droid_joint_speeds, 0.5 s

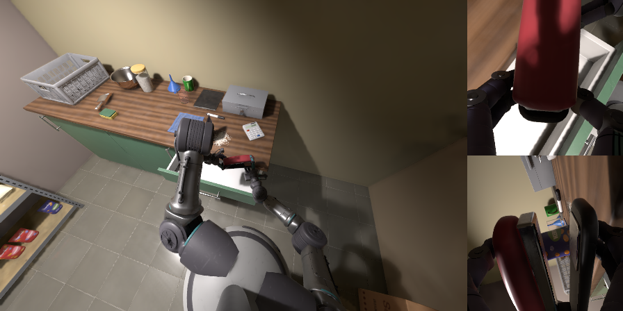R joints 54 -3 90 72 -41 33 112, 401 183 864, 71 70 -6, -20 11 -97, 63, tips 0 -37 96, 8 37 97, -8 37 97. L joints 135 13 -33 119 -90 55 114, 328 263 881, 48 -46 -74, -69 -72 0, 23, tips 0 17 95, 8 -17 97, -8 -17 96. Torso joints 278. Camera 40 38 1505, 46 29 -84, 54 -84 0

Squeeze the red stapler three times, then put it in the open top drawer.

[0.00, 0.00, 0.00, 0.00, 0.00, 0.00, 0.00, 0.47, 0.000, 0.009, 0.001, 0.000, -0.014, 0.000, 0.000, -0.015, 0.000, 0.00, 0.00, 0.00, 0.00, 0.00, 0.00, 0.00, 0.91, 0.000, 0.000, 0.000, 0.000, 0.000, 0.000, 0.000, 0.000, 0.000, 0.000]
